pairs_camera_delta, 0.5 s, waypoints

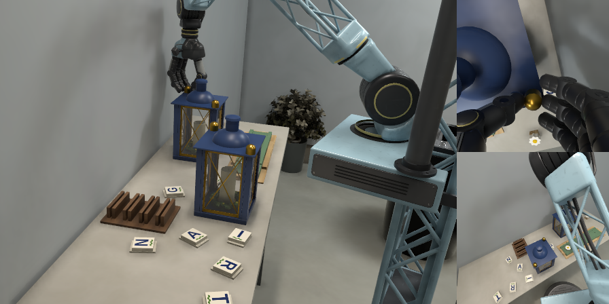R -148 -242 1651, -6 92 38, -86 -24 44, 22, tips 0 -23 176, 30 17 177, 0 22 178, -30 20 177. Camera 651, 7 -92 -38

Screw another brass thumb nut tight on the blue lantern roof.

position x=+0 y=+0 z=+1 rotation rx=-0.2 ry=+3.4 rz=+1.4 grip=+3 thumb thumb_x=+0 thumb_y=-2 thumb_z=+0 index index_x=+0 index_y=+2 index_z=+0 middle middle_x=+0 middle_y=+1 middle_z=+0 ring ring_x=+0 ring_y=+2 ring_z=+0
